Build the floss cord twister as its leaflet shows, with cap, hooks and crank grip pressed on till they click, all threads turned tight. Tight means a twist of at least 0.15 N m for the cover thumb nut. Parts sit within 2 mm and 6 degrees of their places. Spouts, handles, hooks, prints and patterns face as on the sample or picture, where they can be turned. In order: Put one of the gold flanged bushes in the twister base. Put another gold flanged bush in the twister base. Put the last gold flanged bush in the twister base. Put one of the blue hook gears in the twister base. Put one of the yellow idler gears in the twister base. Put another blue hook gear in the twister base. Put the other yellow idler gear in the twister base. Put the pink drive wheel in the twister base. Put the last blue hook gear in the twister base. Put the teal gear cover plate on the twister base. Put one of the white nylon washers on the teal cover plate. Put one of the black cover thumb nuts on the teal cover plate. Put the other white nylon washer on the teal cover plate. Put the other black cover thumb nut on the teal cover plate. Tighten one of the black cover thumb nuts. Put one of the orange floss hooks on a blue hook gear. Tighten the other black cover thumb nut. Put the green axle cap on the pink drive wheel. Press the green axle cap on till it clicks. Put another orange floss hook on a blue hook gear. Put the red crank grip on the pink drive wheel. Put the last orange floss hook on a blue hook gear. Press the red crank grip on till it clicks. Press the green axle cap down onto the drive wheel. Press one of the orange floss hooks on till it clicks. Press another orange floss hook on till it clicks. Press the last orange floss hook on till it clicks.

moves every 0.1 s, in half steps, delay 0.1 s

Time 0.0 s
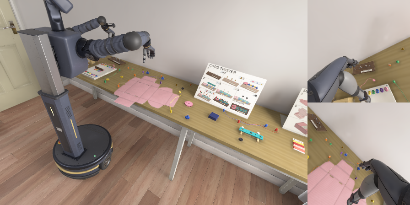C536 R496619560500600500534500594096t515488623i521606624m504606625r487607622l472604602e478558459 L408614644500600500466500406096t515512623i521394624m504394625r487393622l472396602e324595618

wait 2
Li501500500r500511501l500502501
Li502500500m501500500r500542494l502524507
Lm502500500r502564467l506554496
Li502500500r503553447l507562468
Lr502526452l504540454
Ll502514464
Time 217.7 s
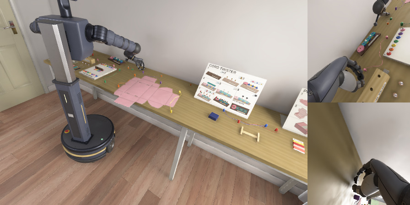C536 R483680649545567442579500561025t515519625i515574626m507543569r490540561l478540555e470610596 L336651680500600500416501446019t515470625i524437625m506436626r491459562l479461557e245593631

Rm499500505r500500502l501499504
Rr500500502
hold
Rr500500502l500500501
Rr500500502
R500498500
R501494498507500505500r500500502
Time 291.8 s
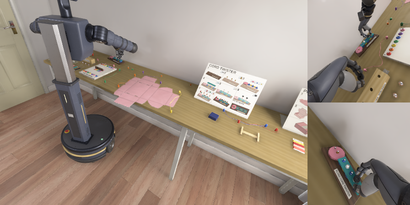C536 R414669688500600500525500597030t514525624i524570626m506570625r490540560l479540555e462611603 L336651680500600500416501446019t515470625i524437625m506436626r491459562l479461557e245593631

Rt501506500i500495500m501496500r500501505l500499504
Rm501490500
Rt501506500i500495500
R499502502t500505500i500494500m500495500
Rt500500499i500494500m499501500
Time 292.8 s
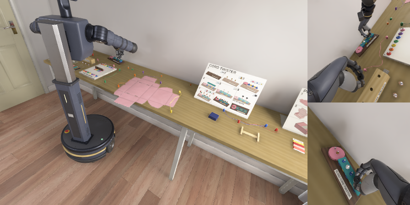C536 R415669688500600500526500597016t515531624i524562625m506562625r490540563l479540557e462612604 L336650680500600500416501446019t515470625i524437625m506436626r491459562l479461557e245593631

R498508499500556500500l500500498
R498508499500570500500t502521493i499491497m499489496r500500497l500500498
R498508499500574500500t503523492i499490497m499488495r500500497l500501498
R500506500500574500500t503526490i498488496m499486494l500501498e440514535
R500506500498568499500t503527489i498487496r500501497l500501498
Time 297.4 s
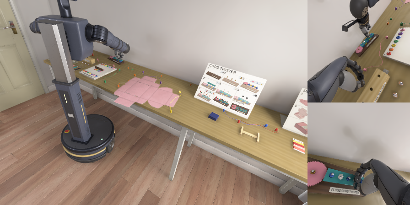C536 R414669688500600500586500551018t514531624i524563625m506563625r490542556l478542551e444617613 L336650680500600500416501446019t515470625i524437625m506436626r491459562l479461557e245593631

R499498497500414500500t500497500i499503500m500503500
R501498498500394500500t500496500i500504500m500504500
R503498499500398500500t500495500i500506500m500506500r500499502l500500502e575470458
R502498501502436501500t501496500m500504500r499501504l501499503
R502498501502476501500i500502500m500501500r500500505
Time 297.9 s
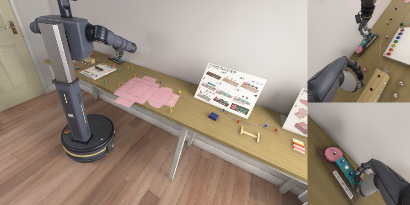C536 R415669688500600500527500596030t514525624i523570625m506570625r490540559l478540553e462611604 L337650680500600500416501446019t515470625i524437625m506436626r491459562l479461557e245593631

Rr500500503l501498504
Rr500500502l501498503
R500500500499500502500t500503501i500496500m500497501r500499504l500500504
Rt500509501i500495500m500490501
Rt500509500i500495500m500496500
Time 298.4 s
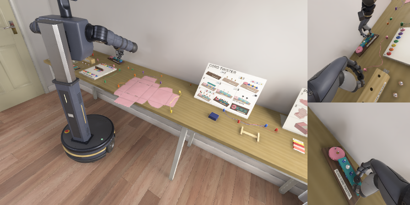C536 R415669688500600500525500597025t515527625i523567626m506566626r490540565l479539559e462611603 L336650680500600500416501446019t515470625i524437625m506436626r491459562l479461557e245593631

Rt500506500i500494500m500494500r500500501
Rt500501499i500495500m500499499
Rt501507498i500497499m500495498
Rt502518494i499493497m500491496r500501498l501500498
Rt503528489i498489495m500487494r500500497
R500500500500504500500t503529488i498488495m499486494l501500497
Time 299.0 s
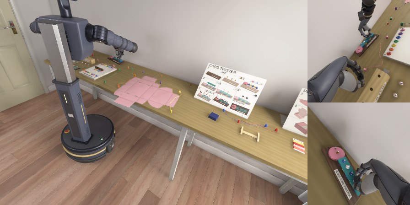C536 R415669688500600500525500597016t515532624i523563625m506563625r490540564l479539558e462611603 L336651680500600500416501446019t515470625i524437625m506436626r491459562l479461557e245593631

R498504499500530500500i498488496r500500497
R498506499500556500500r500500497l500500498
R498506499500570500500t503527489l500500498
R497506501498574499500r500500497l500500498
R499506502498574499500e435514536
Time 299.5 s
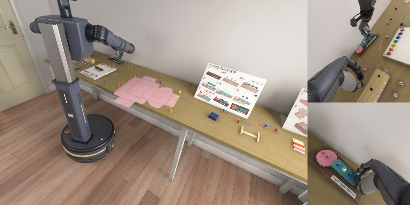C536 R414669688499600500567500575015t515533624i523563625m505562625r491540560l479540555e452616609 L336650680500600500416501446019t515470625i524437625m506436626r491459562l479461557e245593631

R499506502498568499500i498487496r500501497l500501498
R500506500498544499500
hold
Rr499501498l500501498
R500506500500500500500
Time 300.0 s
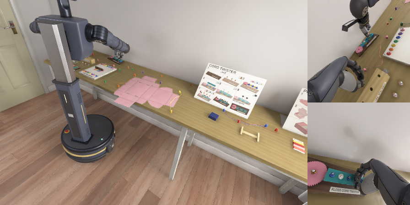C536 R414669688500600500587500549015t514533624i523563625m505562625r490541557l479541552e444617613 L336650680500600500416501446019t515470625i524437625m506436626r491459562l479461557e245593631

hold
Rt503520493i499490497m501489496r500501500
R502504501t501507498i500497499m500496499r500500501
R502500501498492499500t500499500i500501500m500501500l500500501
R501498498500456500500t500498500i499503500m499502500
R499498497499414502500t500498500i499504500m500503500e578482463
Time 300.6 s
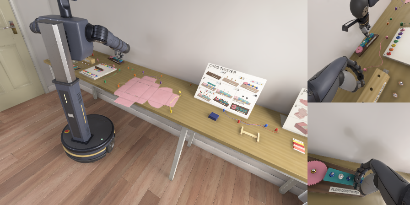C536 R414669688500600500580500560019t514530624i524564625m505564626r490541557l478541552e447616611 L336651680501600500416501446019t515470625i524437625m506436626r491459562l479461557e245593631

R501498496499394502500t500497500i500504500m500504500
R503498499500398500500t500493500i500505500m501506499r500500503l501498503
R502498501502434501500t500495500i501502500m501504499r500499504l500499503
Rm501502500l501498505
Rr500498504
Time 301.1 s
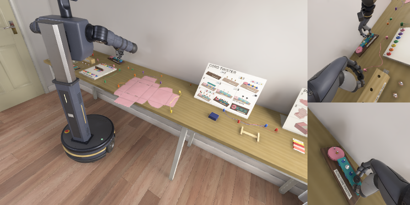C536 R415669688500600500525500597031t514524624i524569625m506570625r490541561l478540555e462612603 L337650680500600500416501446019t515470625i524437625m506436626r491459562l479461557e245593631

Rl501499504
Rt501504500i500497500m500496500r500500504
Rt501510500i500491500m500490500r500501503l500500502
Rt501506499i499497500m500497499r500501501
Rt500501500i500498500m500498500r500500501
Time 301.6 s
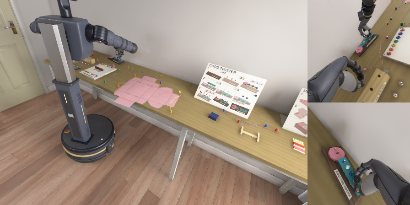C536 R415669688500600500525500597020t515530624i524564625m506564626r490540565l479539559e462612603 L336650680500600500416501446019t515470625i524437625m506436626r491459562l479461557e245593631

Rt500504499i499498499m500497499
Rt501515496i499492498m500491497r500500498l501501498
Rt503525491i498487496m500487495r500500497
Rt503527490i498486496m500486494l501500497
R500500500500504500500r500500497l501500497
R500504500500528500500r500500497e482502515
